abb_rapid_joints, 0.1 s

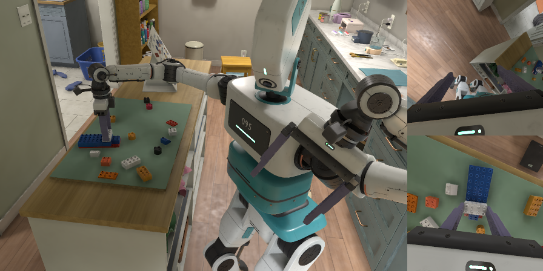R joints 75 73 -66 82 -95 99 29, 455 -508 61, 0 1 -100, -35 -94 -1, 62. L joints 45 110 14 128 -39 95 -105, 250 285 322, 35 -25 -90, 40 -83 39, 128. Torso joints 351. Base. Camera 637 645 770, -40 -74 -53, -89 45 4
T_ROB_R: MoveAbsJ [75.4,72.6,-66.4,81.8,-95.3,98.8,28.6], vmax, fine, tool0;
T_ROB_R: g_MoveTo 62.3;
T_ROB_L: MoveAbsJ [44.5,110.2,13.8,128.3,-39.5,95.4,-104.9], vmax, fine, tool0;
T_ROB_L: g_MoveTo 128.0;
Set_torso [351.1];
Set_base [0.0,0.0,0.0];

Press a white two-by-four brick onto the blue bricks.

T_ROB_R: MoveAbsJ [74.0,72.4,-66.9,81.3,-95.5,97.2,28.3], vmax, fine, tool0;
T_ROB_R: g_MoveTo 52.3;
T_ROB_L: MoveAbsJ [43.5,110.8,14.3,128.2,-39.4,94.7,-105.2], vmax, fine, tool0;
